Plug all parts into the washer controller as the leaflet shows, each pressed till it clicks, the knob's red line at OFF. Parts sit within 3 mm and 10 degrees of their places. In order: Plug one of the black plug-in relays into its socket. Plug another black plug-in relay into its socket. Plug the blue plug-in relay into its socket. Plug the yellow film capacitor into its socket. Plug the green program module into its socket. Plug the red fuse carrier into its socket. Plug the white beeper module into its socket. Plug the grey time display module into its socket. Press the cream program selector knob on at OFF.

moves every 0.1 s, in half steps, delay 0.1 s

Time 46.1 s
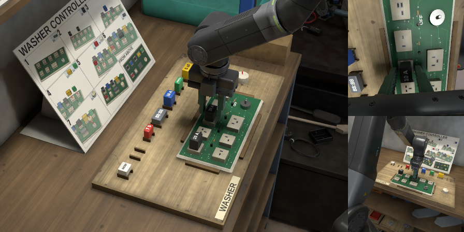C541 R524717496500600500593500463035e574594452

R501494498
R500470500
R494446506
R466442527
R437454549500500500503
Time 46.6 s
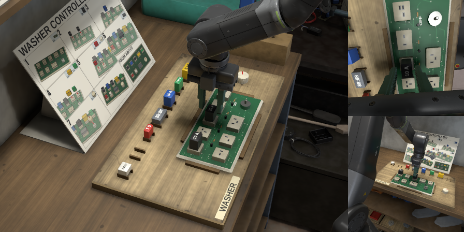C541 R522709497500600500593500463035e577592451

R418476561
R416494562
R426516556
R441532547
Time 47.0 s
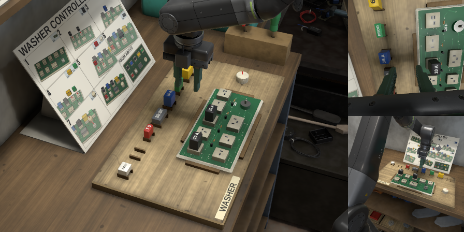C541 R507705508500600500593500463038e568600457

R465540528
R487536511
R500520500
hold
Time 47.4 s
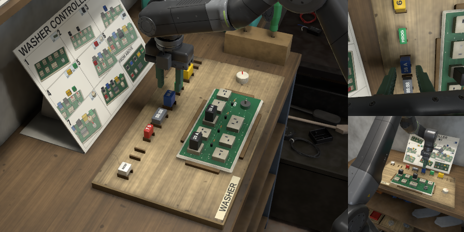C541 R498713515500600500593500463038e559609463

R503500499
hold
hold
hold
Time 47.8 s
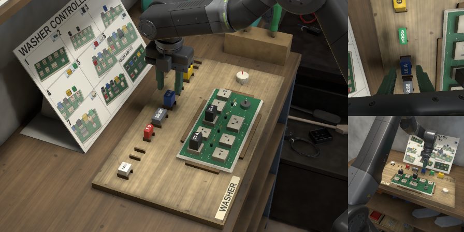C541 R498714515500600500593500463038e559609463

R501516498
R501534498
R501534498
R503522499
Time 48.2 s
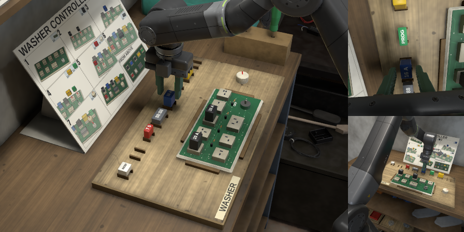C541 R498719515500600500593500463038e558611463

hold
R503502499
hold
R503498499500500500462
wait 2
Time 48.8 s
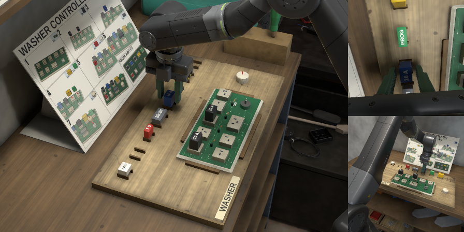C541 R498721515500600500593500463038e557612464

hold
hold
hold
R502486501
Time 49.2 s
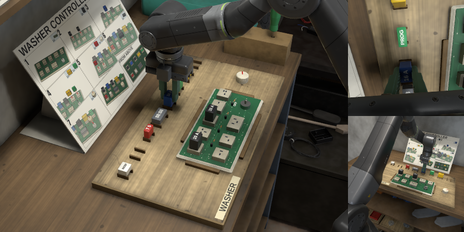C541 R498721515500600500593500463021e557612464

R503462499
R510444487
R526436464
R540448442
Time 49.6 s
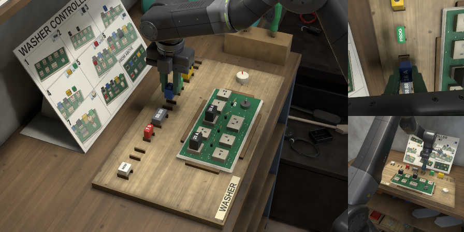C541 R499712513500600500593500463021e560608462

R549472427
R554492418
R555498416
R554502423
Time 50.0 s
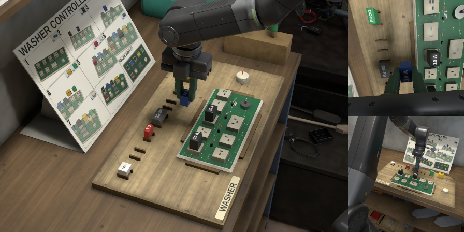C541 R509707497500600501593500463021e570597452

R549510431
R536516449
R519522472
R509520489
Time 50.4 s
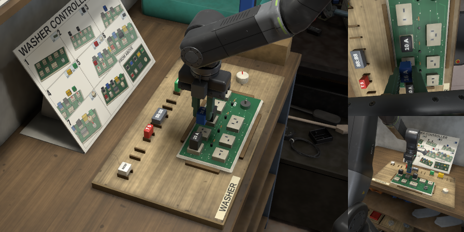C541 R518711484500600500593500463021e576591444

R505510496
hold
hold
hold
R502504501
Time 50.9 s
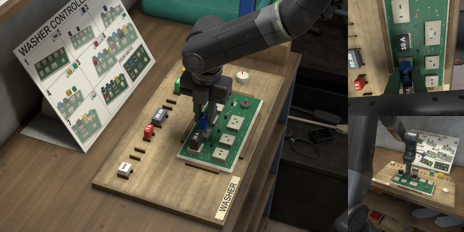C541 R519712483500600500593500463021e576591444

R502510501
R503514499
R503512499
R503512499
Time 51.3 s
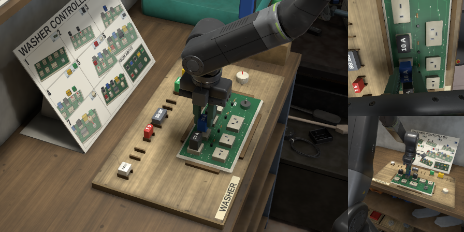C541 R519714483500600500593500463021e575592445

R503516499
R503520499
R502524501
R502524501
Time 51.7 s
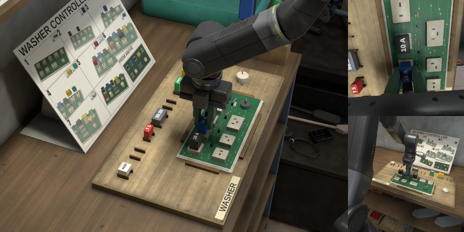C541 R519716483500600500593500463021e574593445

hold
hold
R503506499
R503500499500500500514
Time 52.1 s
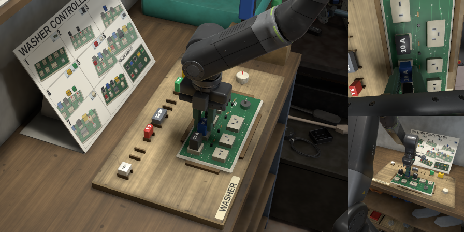C541 R519717483500600500593500463021e573593446

hold
R503498499
hold
hold
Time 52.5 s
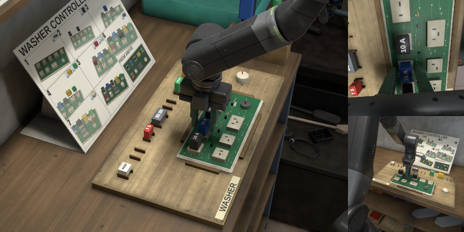C541 R519717483500600500593500463035e573593445

hold
R502494501
R501474503
R501454510
R498448540
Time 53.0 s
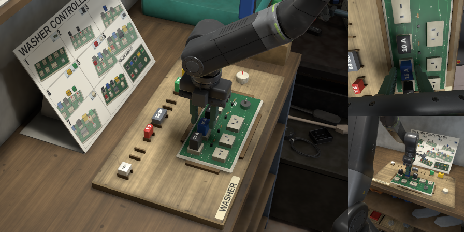C541 R518713484500600500593500463035e574592445

R492456574
R490476593
R489492600
R488498601
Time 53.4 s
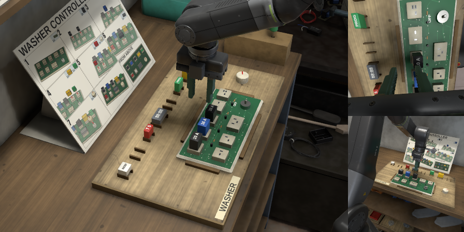C541 R516706503500600500593500463035e574594453

R489498600
R489498600
R488500601
R488500601
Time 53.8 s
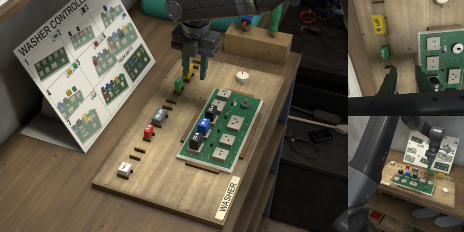C541 R513706525500600500593500463035e569603466

R488504597
R490516585
R493528568
R496534539
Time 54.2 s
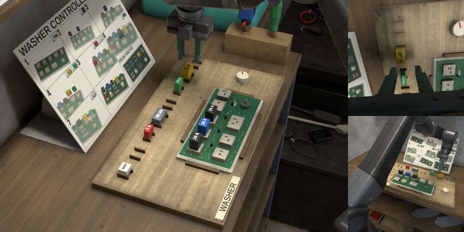C541 R511708542500600500593500463035e566611475

R498530515
R500518500
hold
hold
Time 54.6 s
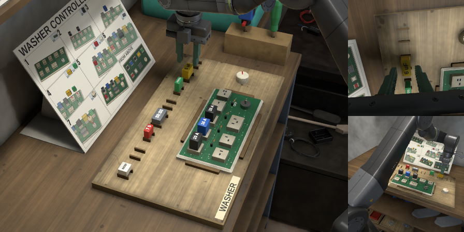C541 R510714546500600500593500463035e563617480

hold
R501518498
R501536498
R501538498
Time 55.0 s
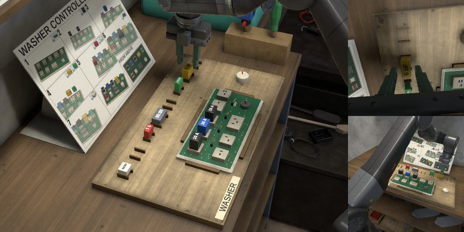C541 R510718546500600500593500463035e562618480

R501524498
hold
R503500499
R503498499500500500465
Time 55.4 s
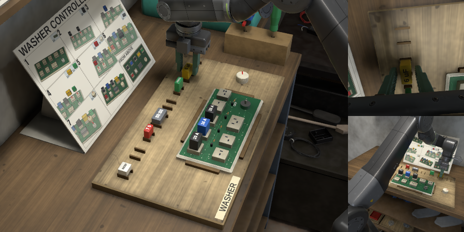C541 R510721546500600500593500463035e561619481

hold
hold
hold
hold
hold
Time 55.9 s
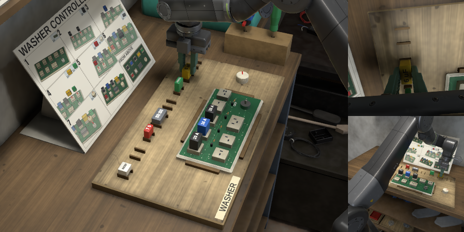C541 R510721546500600500593500463019e561619481

R501494498
R501474498
R503450495
R517436471
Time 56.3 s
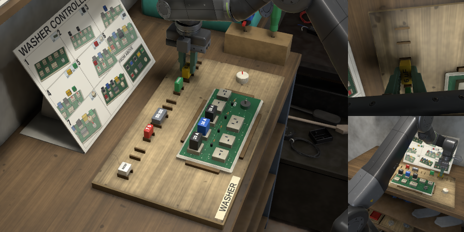C541 R510718546500600500593500463019e563617480

R530440444
R541462422
R548486410
R550498406
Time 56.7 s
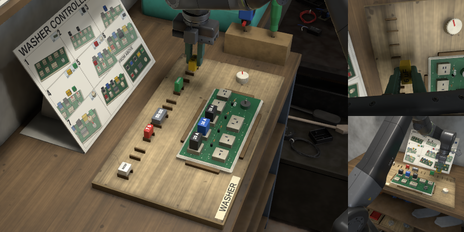C541 R517708532500600500593500463019e571603469

R549498408
R545504415
R539512428
R525520452
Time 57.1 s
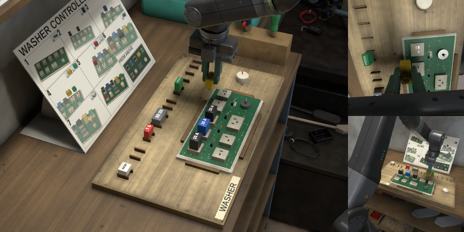C541 R526709513500600501593500463019e578594458

R513524478
R505516491
hold
hold
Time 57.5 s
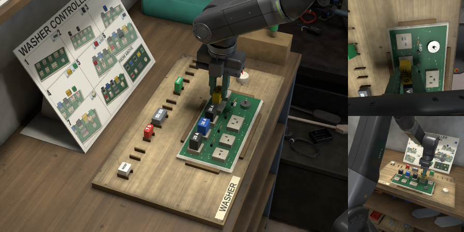C541 R529713509500600500593500463019e578594458

hold
R502506501
R502512501
R503514499
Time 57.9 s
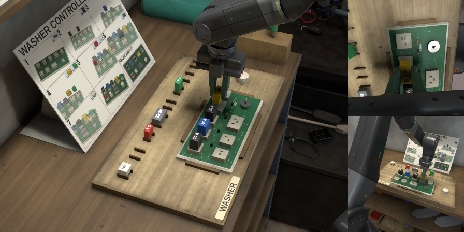C541 R529713509500600500593500463019e577594458

R503512499
R503512499
R503516499
R503520499
